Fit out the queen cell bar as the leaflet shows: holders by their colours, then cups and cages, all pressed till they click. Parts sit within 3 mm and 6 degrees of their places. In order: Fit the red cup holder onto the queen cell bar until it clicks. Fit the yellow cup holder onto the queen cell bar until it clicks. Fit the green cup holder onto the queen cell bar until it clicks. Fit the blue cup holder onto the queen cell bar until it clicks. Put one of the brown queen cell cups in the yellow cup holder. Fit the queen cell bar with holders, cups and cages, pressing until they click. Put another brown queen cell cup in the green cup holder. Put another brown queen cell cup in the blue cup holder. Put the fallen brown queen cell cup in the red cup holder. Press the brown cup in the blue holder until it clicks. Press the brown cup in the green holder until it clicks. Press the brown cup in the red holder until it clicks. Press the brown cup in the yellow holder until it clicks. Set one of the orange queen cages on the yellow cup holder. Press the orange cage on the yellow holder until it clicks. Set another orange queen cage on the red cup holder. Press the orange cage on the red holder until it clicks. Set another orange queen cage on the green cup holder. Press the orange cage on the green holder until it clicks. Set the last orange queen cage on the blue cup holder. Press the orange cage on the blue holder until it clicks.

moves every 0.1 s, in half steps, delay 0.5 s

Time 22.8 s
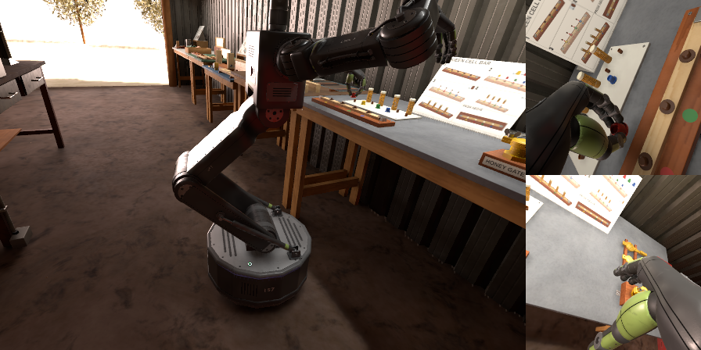C527 R622511473500600500598500520096t515488623i521606624m504606625r487607622l472604602e574500405 L611558590509598516401506516012t515467624i523441625m506439625r490458560l478460554e538512648

L498498499500500500500
L498498499r500500501l501500501
L500500500t500494499m500505498
L503514499t500489497i499503499m500507497
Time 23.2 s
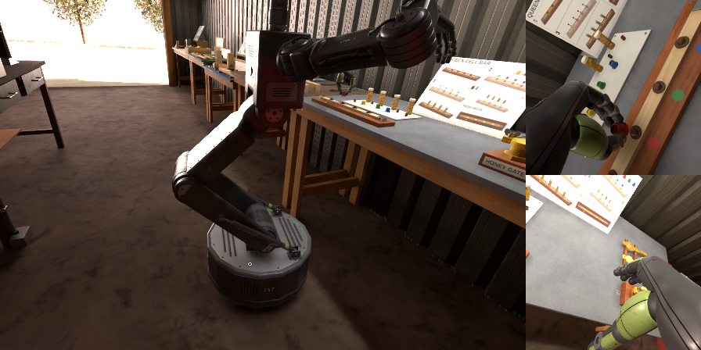C527 R621511473500600500598500520096t515488623i521606624m504606625r487607622l472604602e574500405 L602558592507598517400505508012t515467624i523441625m506439626r490458560l478460554e531511650

L503526497501500503500t501483495i499506498m500510496r500500498l500499498
L502526496
L501518498i499506498m499511495r499499497
L498512499t500486495i499505498m499510495l500499498
